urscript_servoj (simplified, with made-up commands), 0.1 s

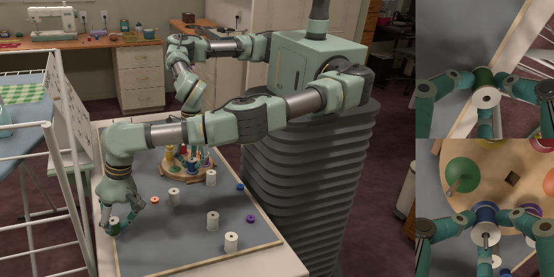R joints 94 5 -100 92 -116 96 55, 455 56 67, -1 0 -100, -100 -5 1, 26, tips 0 -20 146, 18 11 146, -18 11 146. L joints 88 17 -101 37 -111 86 52, 716 233 43, 18 0 -98, 54 84 10, 25, tips 0 20 146, 18 -10 145, -19 -11 146. Torso joints 369. Base. Camera 723 910 638, -31 -82 -48, -94 34 2
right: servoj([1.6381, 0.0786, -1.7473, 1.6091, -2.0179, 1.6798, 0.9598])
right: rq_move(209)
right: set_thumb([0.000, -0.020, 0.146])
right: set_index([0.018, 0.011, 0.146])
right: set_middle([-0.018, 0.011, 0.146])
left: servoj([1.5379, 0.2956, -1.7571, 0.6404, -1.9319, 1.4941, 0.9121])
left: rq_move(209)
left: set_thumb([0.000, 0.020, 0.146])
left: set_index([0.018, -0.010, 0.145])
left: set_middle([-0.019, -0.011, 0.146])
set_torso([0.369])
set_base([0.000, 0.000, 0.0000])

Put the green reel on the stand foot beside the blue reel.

right: servoj([1.6299, 0.0782, -1.7512, 1.6069, -2.0237, 1.6725, 0.9627])
right: rq_move(236)
right: set_thumb([0.001, -0.013, 0.143])
right: set_index([0.010, 0.005, 0.142])
right: set_middle([-0.013, 0.008, 0.144])
left: servoj([1.5377, 0.2960, -1.7571, 0.6407, -1.9321, 1.4930, 0.9123])
left: rq_move(236)
left: set_thumb([0.000, 0.011, 0.142])
left: set_index([0.008, -0.005, 0.141])
left: set_middle([-0.008, -0.004, 0.141])
set_base([0.000, 0.000, 0.0001])
